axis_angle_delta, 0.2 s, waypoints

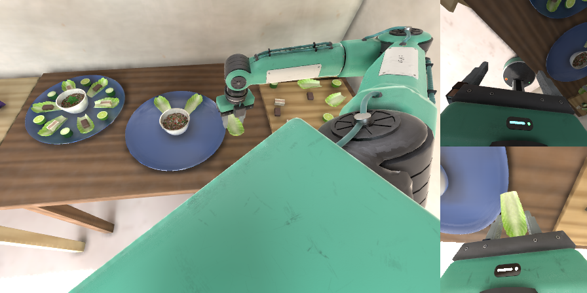R 416 -368 96, 0 0 -100, -35 -94 0, 49. L 609 202 350, 0 0 -100, 0 -100 0, 110. Head -40 58. Camera 108 -46 643, 40 -34 -85, -64 -77 0

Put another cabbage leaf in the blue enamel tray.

right position: 4.4 11.7 -0.8; rotation: 0.02 0.00 1.00 12.2; gripper: 4.7
left position: 0.0 0.1 0.0; rotation: -0.19 0.04 0.98 0.5
